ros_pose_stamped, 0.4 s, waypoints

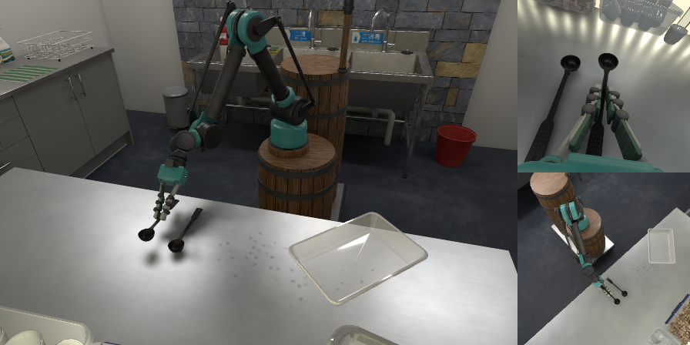R 917 -295 52, 84 4 -55, 5 -100 0, 9. Camera 1651 272 770, -80 -26 -55, -29 96 -3
pose: {position: {x: 0.9170, y: -0.2952, z: 0.0525}, orientation: {x: -0.879, y: -0.020, z: -0.477, w: 0.011}}
gripper: {position: 0.0087}

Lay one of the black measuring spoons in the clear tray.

pose: {position: {x: 0.9238, y: -0.2003, z: 0.1316}, orientation: {x: -0.746, y: 0.002, z: -0.666, w: -0.005}}
gripper: {position: 0.0053}
